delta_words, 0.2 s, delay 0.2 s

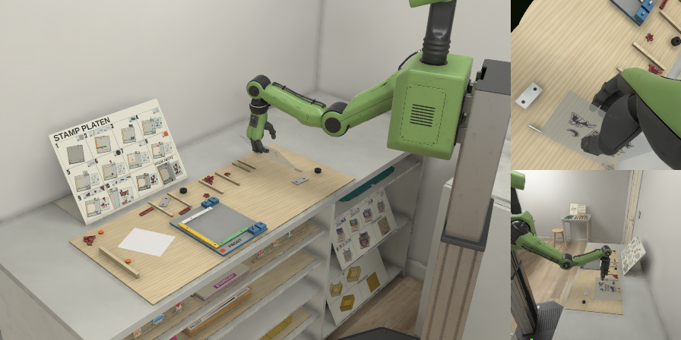R 62 935 1868, 43 77 47, -52 63 -57, 40, tips 15 19 125, 23 74 125, 6 74 125, -10 40 66. Base. Camera 1067, 1 49 87, 100 -2 0

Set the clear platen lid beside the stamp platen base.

R right 1 up 2 away 2 tipaway 0 close 7t500506500i500499500m500494500r500500500 B500500500
